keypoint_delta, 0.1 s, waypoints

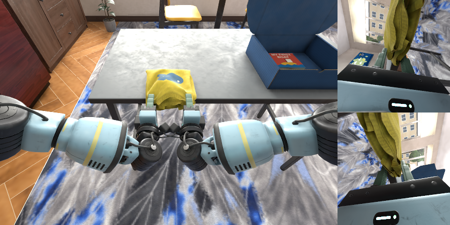R 69 417 415, 1 2 100, 0 -100 2, 36. L -61 418 415, 0 4 100, 0 100 -4, 37. Base. Head 0 49. Camera 422, 0 75 66, 100 0 0

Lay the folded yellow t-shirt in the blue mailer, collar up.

R501500500499500500498500500 L499501500502496500502505499 B500500500 E500501
